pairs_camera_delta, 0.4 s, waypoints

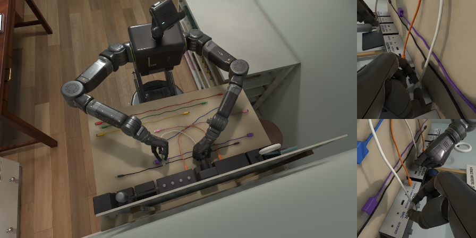R -76 190 914, 17 95 26, 96 -22 17, 4, tips 15 34 124, 16 59 126, 7 45 62, -10 43 56, -22 41 51. L 126 215 981, 19 92 35, 97 -24 10, 3, tips 18 -34 107, 19 -57 109, 7 -46 62, -10 -43 56, -22 -42 51. Base. Camera 997, 6 -43 -90

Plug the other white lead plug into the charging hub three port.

R: position x=+0 y=+0 z=+0 grip=-4 thumb thumb_x=+1 thumb_y=+14 thumb_z=-4 index index_x=+2 index_y=-14 index_z=-5 middle middle_x=+0 middle_y=+0 middle_z=+1 ring ring_x=+0 ring_y=+0 ring_z=+0 little little_x=+1 little_y=+0 little_z=+1 | L: position x=+2 y=+7 z=-4 rotation rx=+1.0 ry=+0.9 rz=-1.6 grip=-3 thumb thumb_x=+1 thumb_y=-8 thumb_z=-4 index index_x=+1 index_y=+8 index_z=-5 middle middle_x=+0 middle_y=+0 middle_z=+0 ring ring_x=+0 ring_y=+0 ring_z=+0 little little_x=+0 little_y=+0 little_z=+0 | base forward=+0 left=+0 turn_left=+0.0
